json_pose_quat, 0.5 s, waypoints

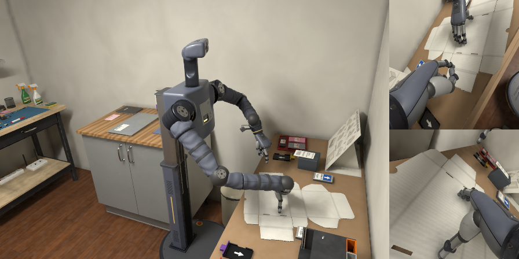R 522 -47 806, -1 0 -100, -27 96 0, 96, tips 15 -29 113, 21 121 115, 4 121 115, -13 122 111, -28 118 92. L 363 199 924, -12 6 -99, -87 47 14, 0, tips 33 -78 95, 29 -110 121, 5 -40 64, -9 -38 58, -22 -37 55. Base. Camera 730 -1289 1789, -43 81 -41, 89 44 -7
{"right": {"position": [0.522, -0.047, 0.806], "rotation": [0.005, 0.136, -0.991, -0.001], "gripper": 0.096, "thumb": [0.015, -0.029, 0.113], "index": [0.021, 0.121, 0.115], "middle": [0.004, 0.121, 0.115], "ring": [-0.013, 0.122, 0.111], "little": [-0.028, 0.118, 0.092]}, "left": {"position": [0.363, 0.199, 0.924], "rotation": [0.038, 0.511, -0.857, -0.057], "gripper": 0.000, "thumb": [0.033, -0.078, 0.095], "index": [0.029, -0.110, 0.121], "middle": [0.005, -0.040, 0.064], "ring": [-0.009, -0.038, 0.058], "little": [-0.022, -0.037, 0.055]}, "base": [0.000, 0.000, 0.000]}

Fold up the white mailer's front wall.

{"right": {"position": [0.521, -0.047, 0.794], "rotation": [0.003, 0.136, -0.991, 0.000], "thumb": [0.015, -0.017, 0.119], "index": [0.021, 0.113, 0.118], "middle": [0.004, 0.117, 0.116], "little": [-0.028, 0.119, 0.091]}, "left": {"position": [0.350, 0.168, 0.895], "rotation": [0.026, 0.494, -0.868, -0.040]}}
